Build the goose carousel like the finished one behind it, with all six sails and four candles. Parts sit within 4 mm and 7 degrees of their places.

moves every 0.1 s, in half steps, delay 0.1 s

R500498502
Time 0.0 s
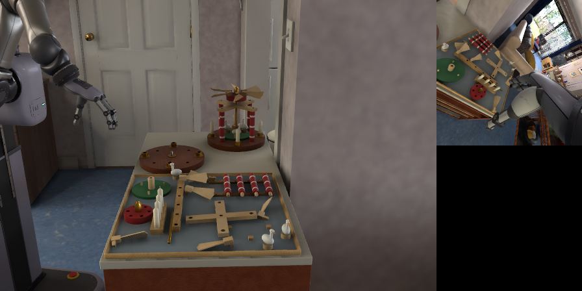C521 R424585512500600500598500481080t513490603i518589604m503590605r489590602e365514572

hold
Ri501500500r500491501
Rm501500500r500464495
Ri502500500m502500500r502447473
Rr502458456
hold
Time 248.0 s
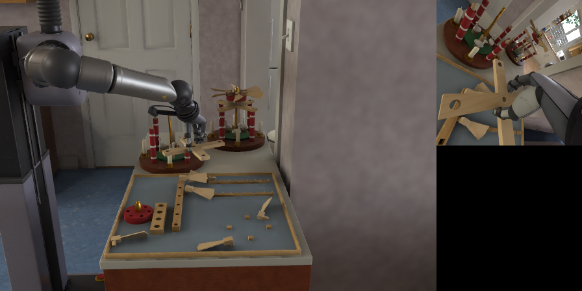C521 R481615556504600497535501594041t513511605i519565605m506565605r492536547e414548498

R453438622500474502500
R451442622500474502500
R449446623501474504500
R450452625502474502500
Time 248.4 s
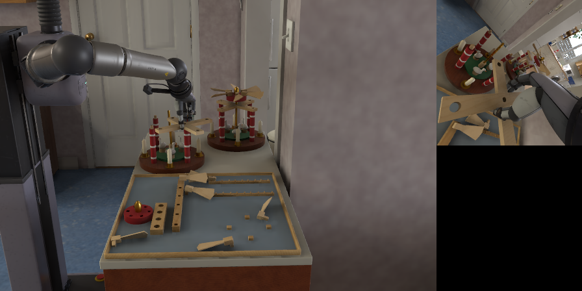C521 R473604577504600498521502598041t512511604i520565605m506565605r492536547e420541503

R448460627502474502500e554468565
R450470626500474502500
R451484620500474502500
R463506591500480502500
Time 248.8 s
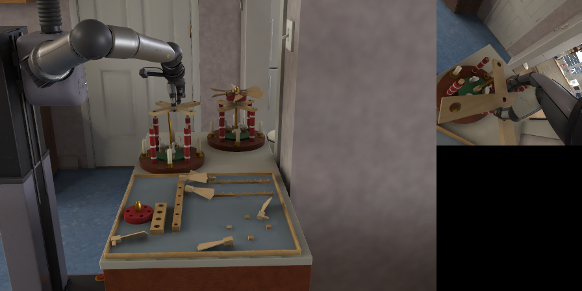C521 R464597598503600498505502600041t512511604i520565605m506565605r492536547e429535513

R475528558t503522496i500490499m498489497
R487530527
R496518509500498500500
hold
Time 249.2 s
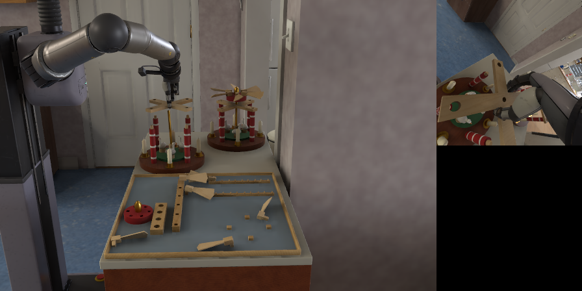C521 R459600610502600498497502600041t513511604i519565605m506565605r492536547e435533523

hold
R498498502
hold
R495502503502502502500
R493504504
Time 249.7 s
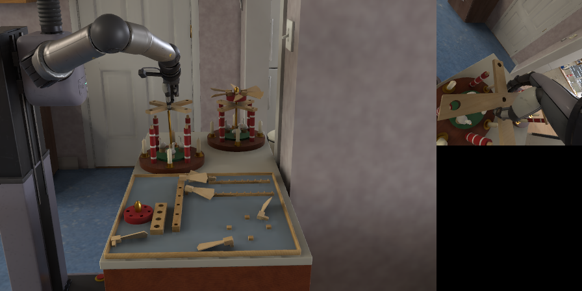C521 R459601610502600498496502600041t513511604i519565605m506565605r492536547e435533523

R491508504502504502500
R495506503
R496508503
R498508502
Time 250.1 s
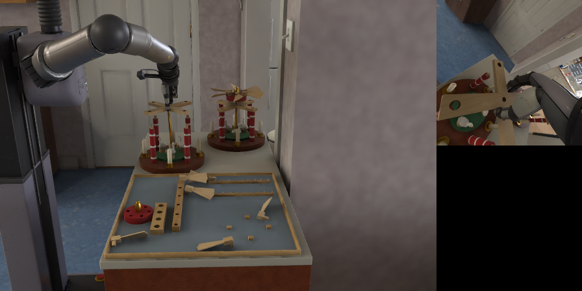C521 R458602611501600500498500600041t513511604i519565605m506565605r492536547e435533523

R498510502
R498510502
R500512502
R500512502
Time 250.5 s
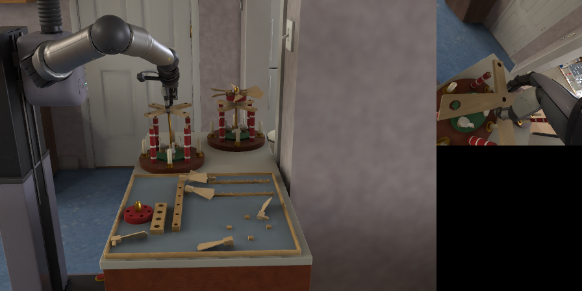C521 R458604611501600500498500600041t513511604i519565605m506565605r492536547e436534523

R502512500
R502512500
R504512499
R504514499
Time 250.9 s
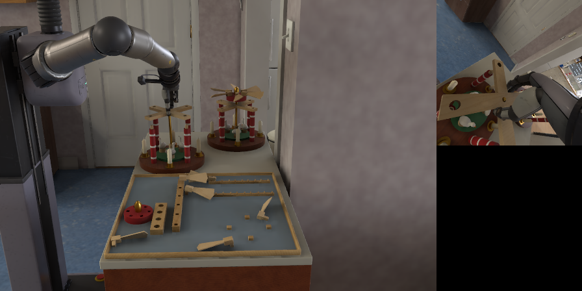C521 R459606610501600500498500600041t513511604i519565605m506565605r492536547e436535523

R502514500
R500514500
R500512502
R500512502
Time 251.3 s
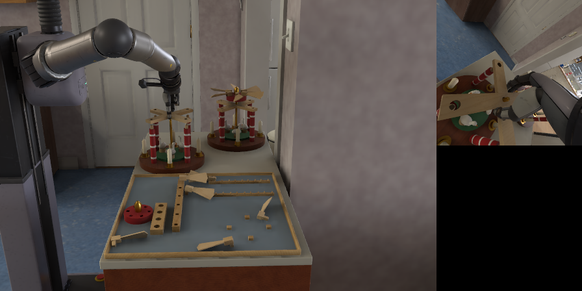C521 R459609610501600500498500600041t513511604i519565605m506565605r492536547e437536524

R498512502
R498512502
R498512502
R498514502
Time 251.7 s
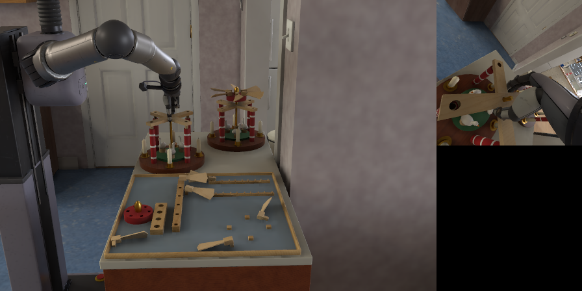C521 R459611610501600500498500600041t513511604i519565605m506565605r492536547e438537524

R498514502
R498514500
R498510502
hold
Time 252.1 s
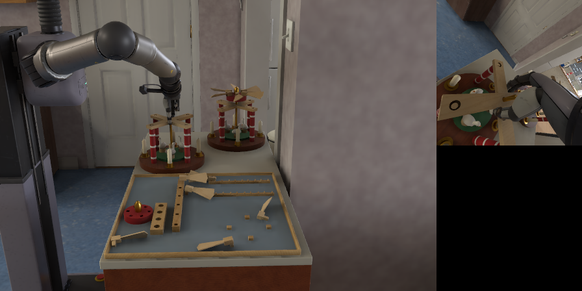C521 R459614610501600500498500600041t513511604i519565605m506565605r492536547e438538525

R498502502
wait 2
Rt501514498i501494499m499493499
Rt500502500i500499500m500499500
Rt500499500i500501500m500501500
Rt500498500i500502500m500502500
Rt500497500i500504500m500504500
Rt500495500i500507500m500506500r500499501
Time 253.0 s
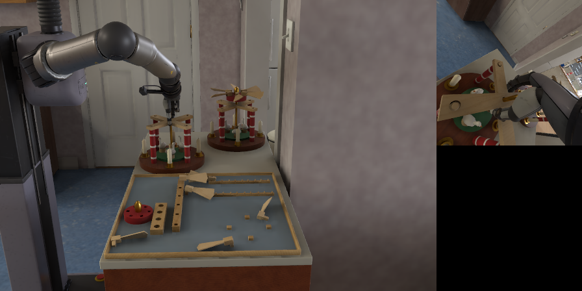C521 R459614610501600500498500600046t513509604i519567605m506567605r492536547e439538525

Rt500493500i500509500m499508500r500499504
Rt500496500i501506500r500498505
Rr500499505
Rm500501500r500499504
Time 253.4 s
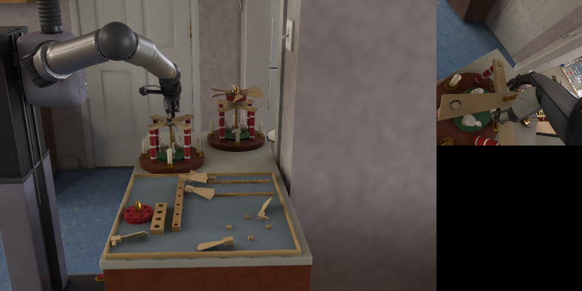C521 R459614610501600500498500600060t513503604i519576606m505575605r492534551e439538525

R500490502r500500503
R498470502e494500491
R499446494t500507500i500494500m500493500r500500501e483490479
R495426476500498500500t500512500i500489500m500488500
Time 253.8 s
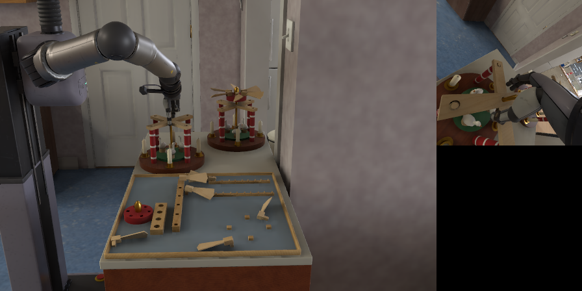C521 R459613610501600500498500600061t513502604i520576606m505576605r492534555e438538525

R492412451t500512500i500489500m500488500
R487406425t500503500i499500500m500499500
R487410405500498500500t500509499i499497499m500496499r500500499
R489428386500496500500t500503500i500497500m500498500r500500501
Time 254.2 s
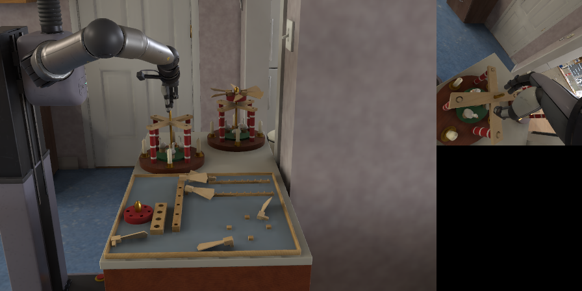C521 R459599603501600500497500600039t513513605i520566606m505565605r492534555e431535516

R495456375t500505499i500494499m500495499r500500499
R501492367500496502500t500499500i500499500m500499500r500500501
R505526366498496502500i500499500
R510552369498496502500
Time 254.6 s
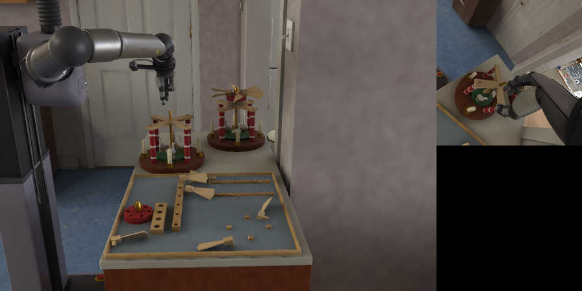C521 R458590583501600501495500600031t513518604i520562605m505562605r492534555e416539501

R513568373498496500500
R514578379498496500500
R511582383498496500500
R507584384
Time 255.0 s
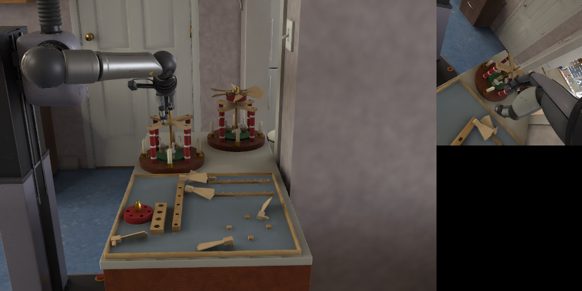C521 R460600560501600501493499600033t513517604i520562605m505562605r492534556e405549493

R501582384498496500500
R492578381
R480570380498496500500
R461560379498496500500
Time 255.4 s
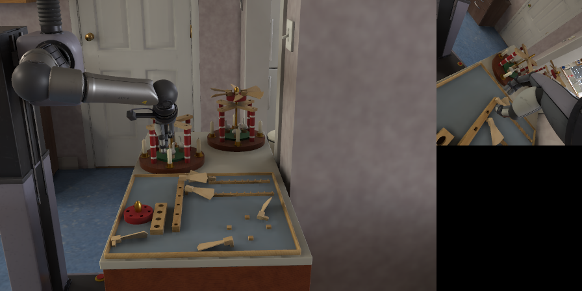C521 R461614540500600501491499600033t513517604i520562605m505562605r492534556e399555491

R445550383
R431542390498496500500
R432540406
R448546437
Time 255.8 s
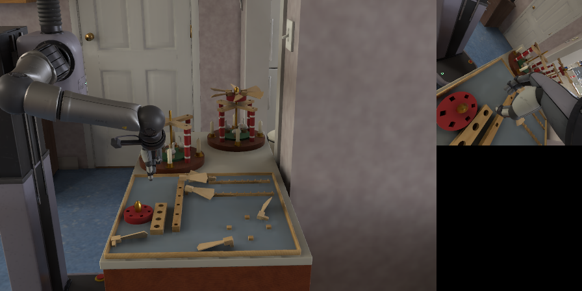C521 R453624519500600501489500599033t513517604i520562605m505562605r492534556e388562489

R473546467
R490534490
hold
hold
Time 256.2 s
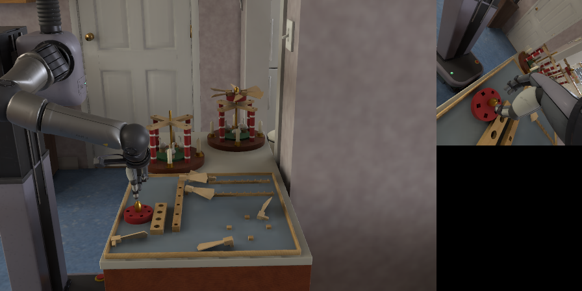C521 R446632511500600500488500599033t513517604i520562605m505562605r492534556e383565488

hold
R500516500
R502534500
R502548500
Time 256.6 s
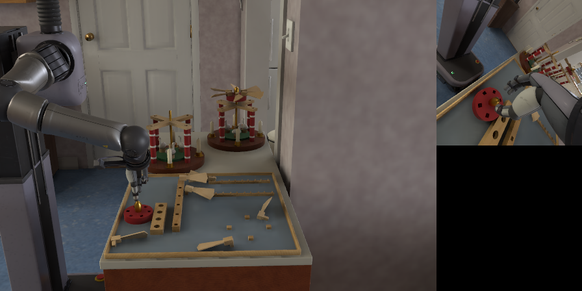C521 R446633511500600500488500599033t513517604i520562605m505562605r492534556e383564488

R502548500500498500500
R500534500
hold
hold
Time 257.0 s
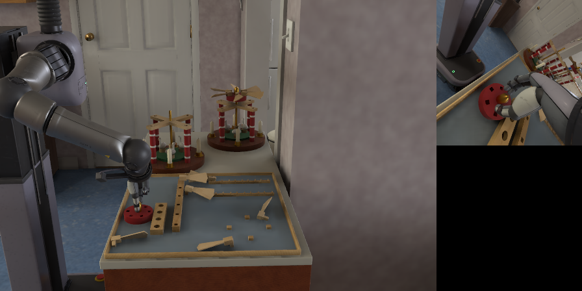C521 R447641510500600500487500599033t513517604i520562605m505562605r492534556e388563489

Rt500503500i500496500m500496500
Rt500504500
R500500502i500495500m500495500
Rt500503500i500495500m500496500
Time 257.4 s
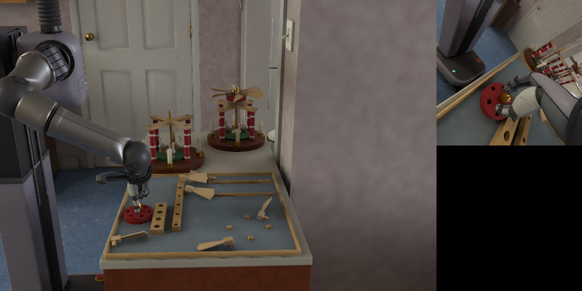C521 R446641510500600500487500599028t513519604i520559605m505559605r492534556e388563489

Rt500503500i500495500m500496500
Rt500503500i500495500m500496500
Rt500503500i500495500m500495500
Rt500504500i500495500m500495500
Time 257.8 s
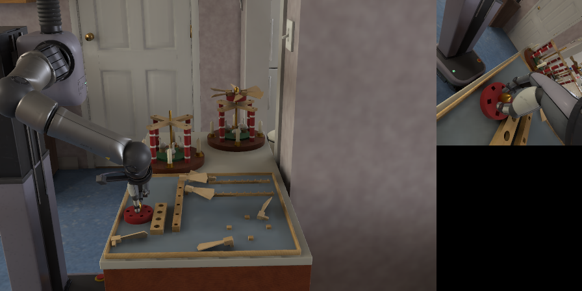C521 R447642510500600500487500599019t513522604i520554605m505554605r492534556e388563489

Ri500495500m500495500
Rt500499500i500498500m500499500
R500498502t500506498i499497498m500497498r500500499
Rt501514496i499494497m499495497r500500497
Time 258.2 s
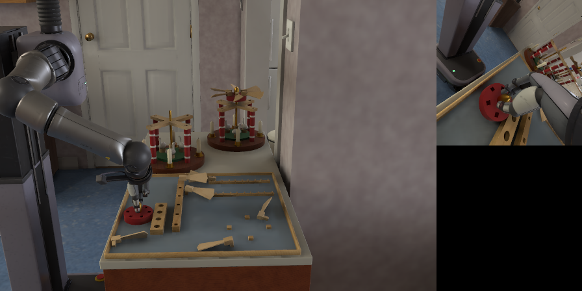C521 R447641510500600500487500599014t513523605i520550606m505551606r492534556e388563489

Rt502519494i499492497m499493496
Rr500500497
Ri498492497m500492497r500500498
Ri498491497r500500498
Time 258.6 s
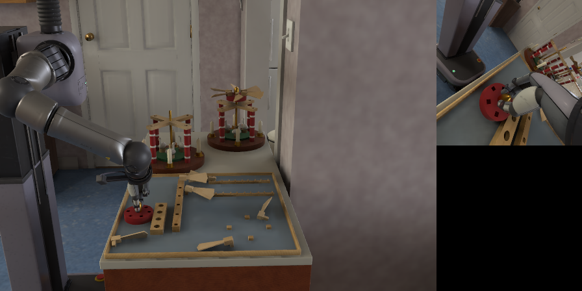C521 R447641510500600500487500599011t513526604i520549605m505550604r492534553e388563489

Rt501516495r500500498
Rr500500498
hold
Rr500501498
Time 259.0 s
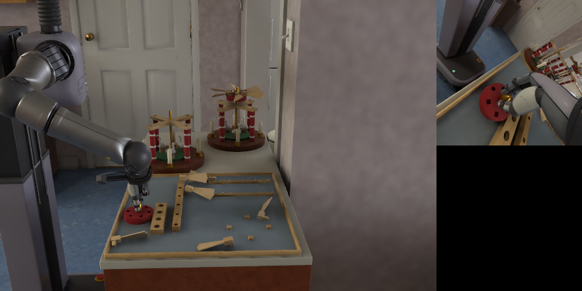C521 R447641510500600500487500599011t513526604i520549605m505550605r492534550e388563489

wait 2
R499478504
R500456512500502500500r500501499
R505438544500506500500
R510434580500508500500
